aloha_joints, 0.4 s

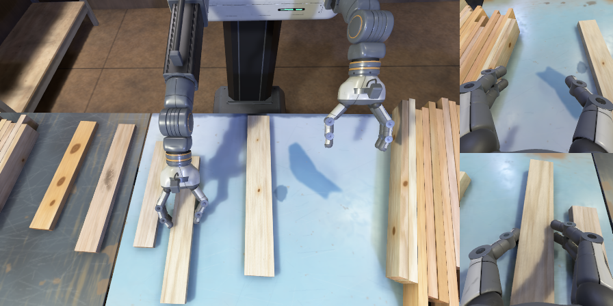R joints 1 77 182 2 -30 78, 816 -178 23, 73 1 -68, 12 -99 11, 48, tips 0 -33 145, 12 30 146, -12 33 147. L joints 8 87 9 9 -41 70, 653 230 138, 73 0 -69, -9 -99 -10, 95, tips 0 57 146, 12 -55 147, -12 -55 146. Torso joints 669. Camera 961 -24 637, -48 -6 -87, -4 100 -5
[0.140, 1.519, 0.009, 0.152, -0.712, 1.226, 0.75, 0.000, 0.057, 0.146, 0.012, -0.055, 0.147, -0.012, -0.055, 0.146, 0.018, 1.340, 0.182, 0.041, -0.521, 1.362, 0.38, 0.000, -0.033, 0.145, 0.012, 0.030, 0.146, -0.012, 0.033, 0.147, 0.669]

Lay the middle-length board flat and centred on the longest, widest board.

[0.140, 1.519, 0.009, 0.152, -0.712, 1.226, 0.76, 0.000, 0.057, 0.146, 0.012, -0.056, 0.147, -0.012, -0.056, 0.147, 0.018, 1.385, 0.176, 0.041, -0.565, 1.365, 0.26, 0.000, -0.025, 0.144, 0.012, 0.025, 0.145, -0.012, 0.025, 0.146, 0.669]
